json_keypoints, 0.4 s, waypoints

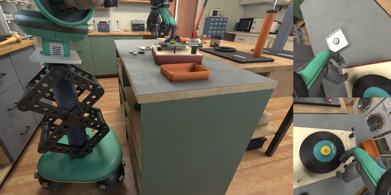R 499 -161 976, -14 37 -92, 37 -84 -40, 35, tips 15 22 124, 23 72 125, 7 71 125, -10 40 66, -22 39 59. L 564 7 982, -5 -47 -88, -9 -88 47, 35, tips 15 -22 124, 24 -72 125, 6 -72 125, -10 -40 66, -22 -39 59. Base. Camera 18 -861 1057, 42 78 -47, 88 -47 1
{"right": {"points": [515.2, -205.6, 1086.3, 488.4, -137.9, 987.0, 509.0, -184.1, 965.2], "thumb": [15.1, 21.5, 124.0], "index": [23.4, 71.9, 125.2], "middle": [6.7, 71.4, 124.7], "ring": [-9.7, 40.1, 66.0], "little": [-21.5, 39.4, 59.4]}, "left": {"points": [570.4, 63.8, 1087.6, 561.3, -16.8, 995.0, 566.4, 31.6, 968.9], "thumb": [15.2, -21.7, 124.3], "index": [23.6, -71.7, 125.4], "middle": [5.9, -72.2, 125.3], "ring": [-10.1, -40.3, 65.9], "little": [-21.6, -39.4, 59.4]}, "base": [0.0, 0.0, 0.000]}

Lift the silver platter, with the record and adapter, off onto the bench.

{"right": {"points": [587.0, -298.5, 1076.5, 582.0, -207.0, 994.2, 584.1, -252.3, 962.4], "thumb": [15.3, 21.6, 124.0], "middle": [6.8, 71.2, 124.5], "ring": [-9.7, 40.0, 65.6], "little": [-21.3, 39.4, 58.8]}, "left": {"points": [568.2, 0.5, 1081.9, 574.5, -90.1, 998.8, 571.4, -44.8, 967.4], "thumb": [15.3, -21.8, 124.3], "index": [23.6, -71.3, 125.4], "ring": [-10.2, -40.4, 65.3], "little": [-21.3, -39.3, 59.5]}, "base": [0.1, -0.1, 0.000]}
